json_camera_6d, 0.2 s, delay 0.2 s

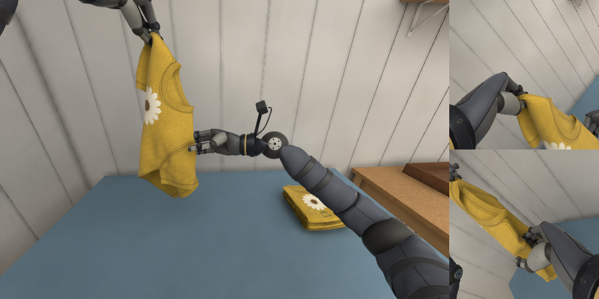R -92 -13 453, -90 26 -35, -43 -38 82, 33, tips 15 23 124, 21 71 125, 4 71 125, -13 71 122, -28 73 109. L -158 -243 393, 24 53 82, -34 83 -44, 0, tips 11 -44 123, 22 -47 125, 4 -54 129, -12 -47 122, -28 -88 110. Base. Head -5 25. Camera 539, 0 -91 -42
{"right": {"position": [-0.092, -0.013, 0.453], "rotation": [-0.081, -0.888, -0.453, -0.427, -0.380, 0.821], "gripper": 0.033, "thumb": [0.015, 0.023, 0.124], "index": [0.021, 0.071, 0.125], "middle": [0.004, 0.071, 0.125], "ring": [-0.013, 0.071, 0.122], "little": [-0.028, 0.073, 0.109]}, "left": {"position": [-0.158, -0.243, 0.393], "rotation": [0.910, 0.172, -0.377, -0.339, 0.833, -0.438], "gripper": 0.000, "thumb": [0.011, -0.044, 0.123], "index": [0.022, -0.047, 0.125], "middle": [0.004, -0.054, 0.129], "ring": [-0.012, -0.047, 0.122], "little": [-0.028, -0.088, 0.110]}, "base": [0.000, 0.000, 0.000], "head": [-0.089, 0.437]}

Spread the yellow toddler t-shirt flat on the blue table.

{"right": {"position": [-0.092, -0.014, 0.452], "rotation": [-0.082, -0.887, -0.454, -0.428, -0.380, 0.820], "gripper": 0.031, "thumb": [0.015, 0.025, 0.124], "index": [0.021, 0.069, 0.125], "middle": [0.004, 0.068, 0.125], "ring": [-0.013, 0.068, 0.122], "little": [-0.028, 0.070, 0.109]}, "left": {"position": [-0.158, -0.243, 0.393], "rotation": [0.910, 0.172, -0.377, -0.339, 0.833, -0.438], "gripper": 0.000, "thumb": [0.021, -0.081, 0.100], "index": [0.017, -0.024, 0.112], "middle": [0.005, -0.035, 0.118], "ring": [-0.012, -0.047, 0.122], "little": [-0.027, -0.088, 0.110]}, "base": [0.000, 0.000, 0.000], "head": [-0.090, 0.437]}
